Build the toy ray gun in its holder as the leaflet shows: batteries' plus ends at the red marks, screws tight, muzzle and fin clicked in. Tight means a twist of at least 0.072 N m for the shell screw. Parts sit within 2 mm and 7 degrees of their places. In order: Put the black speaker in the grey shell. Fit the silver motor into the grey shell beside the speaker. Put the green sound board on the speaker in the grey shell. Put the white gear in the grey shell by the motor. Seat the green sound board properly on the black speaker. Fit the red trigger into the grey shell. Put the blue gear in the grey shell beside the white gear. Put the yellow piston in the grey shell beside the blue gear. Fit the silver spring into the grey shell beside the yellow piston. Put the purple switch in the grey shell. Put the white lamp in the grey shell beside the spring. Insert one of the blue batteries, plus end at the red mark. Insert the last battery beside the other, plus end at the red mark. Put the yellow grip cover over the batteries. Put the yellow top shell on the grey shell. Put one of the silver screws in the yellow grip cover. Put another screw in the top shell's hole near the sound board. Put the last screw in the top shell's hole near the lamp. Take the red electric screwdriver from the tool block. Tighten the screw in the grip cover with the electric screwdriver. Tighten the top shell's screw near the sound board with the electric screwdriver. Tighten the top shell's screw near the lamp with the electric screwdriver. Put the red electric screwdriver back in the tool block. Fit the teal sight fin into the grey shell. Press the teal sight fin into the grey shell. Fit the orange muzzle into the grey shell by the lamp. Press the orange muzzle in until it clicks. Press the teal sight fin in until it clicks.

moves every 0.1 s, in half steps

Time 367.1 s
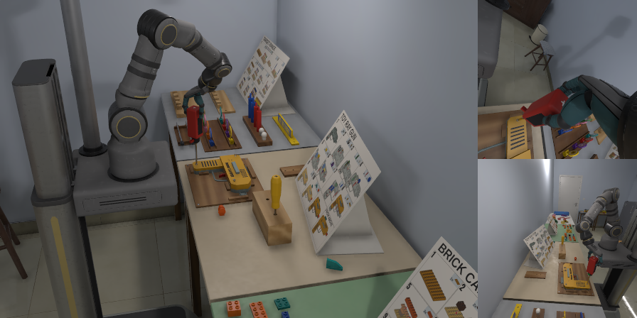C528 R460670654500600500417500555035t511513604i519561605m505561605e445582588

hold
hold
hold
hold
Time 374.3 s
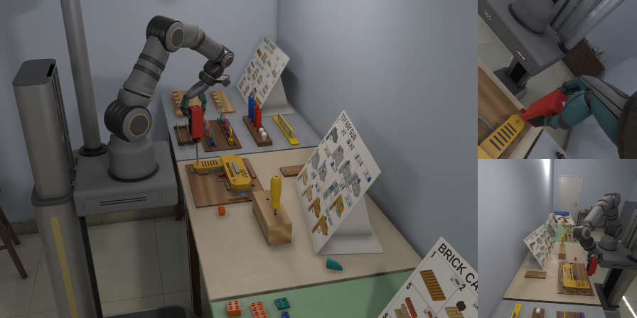C528 R461670654500600500405500469035t509513604i519560605m505562605e447589605

R504458499500502500500e482488498
R508446502500510500500e484488494
R522452504500524500500t508538486
R538468510500544500500
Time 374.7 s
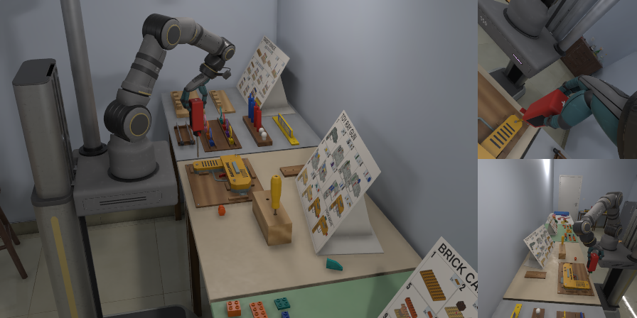C528 R462663655500600500403500474035t509513604i519560605m505562605e445587605

R551484514500558500500
R557494517500566500500
R558496519500568500500
R560498517500568500500
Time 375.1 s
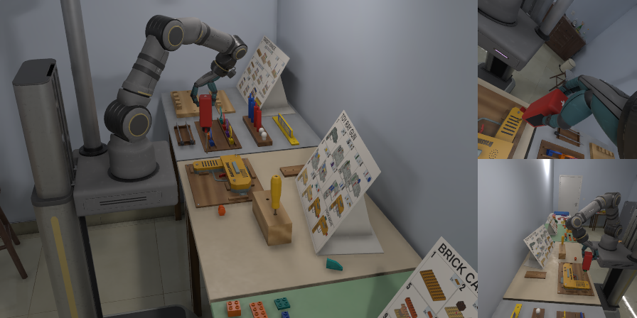C528 R469661657500600499400500504035t511513605i519560605m505561605e448588604

R560498517502568499500
R560498517502568499500
R558496519502568499500
R558496519500568500500
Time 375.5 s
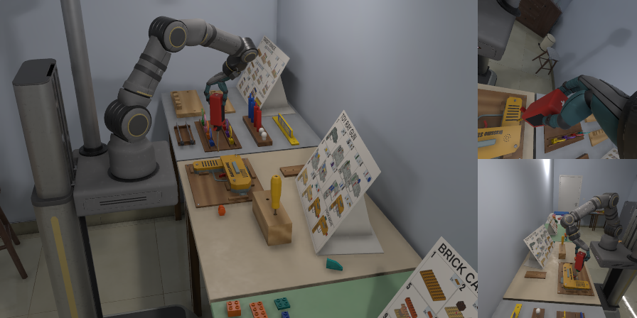C528 R480661661500600500412500547035t512513605i519560605m505561605e450589603

R558496519500568500500
R560498517502570499500
R557498517502568499500
R553496515502562499500
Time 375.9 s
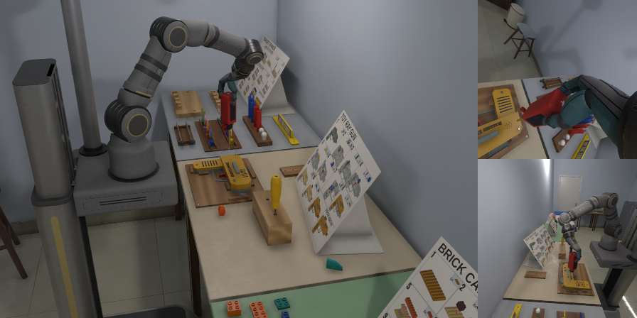C528 R490661664500600500437500577035t512513605i519560605m505561605e450589602

R541496511500548500500
R526496507500530500500
hold
hold
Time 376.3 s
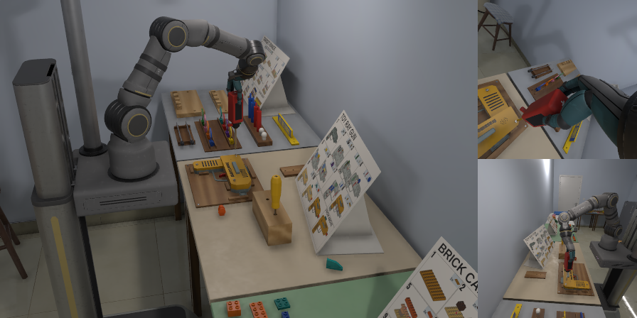C528 R495661666499600499454500589035t512513605i519560605m505561605e450588601

hold
hold
R500512500
R499526503
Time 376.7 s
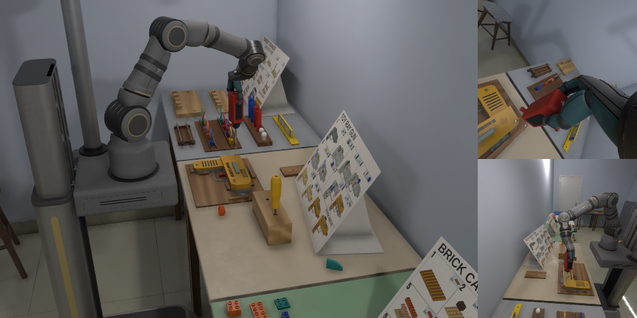C528 R496662666500600500455500589035t512513605i519560605m505561605e450588601

R501530504
R501524502
R500516500
R501512497
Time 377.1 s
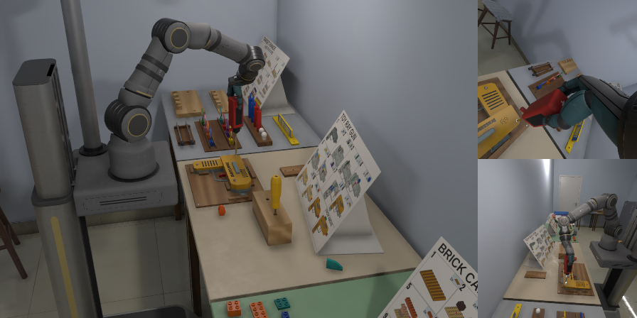C528 R496666667500600499455500589035t512513605i519560605m505561605e451590603

R501512497
R501512497
hold
hold
